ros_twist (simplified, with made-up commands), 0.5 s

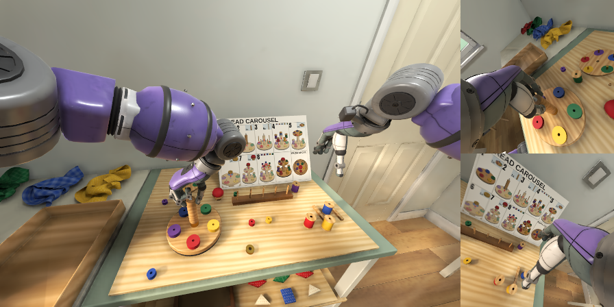R 535 -346 231, 0 0 -100, 99 -17 0, 96, tips 15 -12 123, 21 106 124, 4 106 125, -13 107 122. L 535 51 132, 0 0 -100, -14 -99 0, 19, tips 16 -28 124, 24 -61 125, 6 -62 125, -10 -42 57. Base. Head -8 29. Camera 202 -14 460, 87 -13 -48, -15 -99 0

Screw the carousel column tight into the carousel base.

right_twist: {linear: {x: 0.000, y: 0.000, z: 0.000}, angular: {x: 0.00, y: 0.00, z: 0.00}}
right_gripper: {position: 0.096}
right_thumb: {thumb_x: 0.000, thumb_y: 0.000, thumb_z: 0.000}
right_index: {index_x: 0.000, index_y: 0.000, index_z: 0.000}
right_middle: {middle_x: 0.000, middle_y: 0.000, middle_z: 0.000}
right_ring: {ring_x: 0.000, ring_y: 0.000, ring_z: 0.000}
left_twist: {linear: {x: -0.001, y: -0.002, z: 0.000}, angular: {x: -0.01, y: -0.01, z: -2.09}}
left_gripper: {position: 0.004}
left_thumb: {thumb_x: 0.000, thumb_y: -0.002, thumb_z: 0.000}
left_index: {index_x: 0.000, index_y: 0.000, index_z: 0.000}
left_middle: {middle_x: 0.000, middle_y: 0.000, middle_z: 0.000}
left_ring: {ring_x: 0.000, ring_y: -0.002, ring_z: -0.002}
cmd_vel: {linear: {x: 0.000, y: 0.000}, angular: {z: 0.000}}
head: {pan: 0.00, tilt: 0.00}
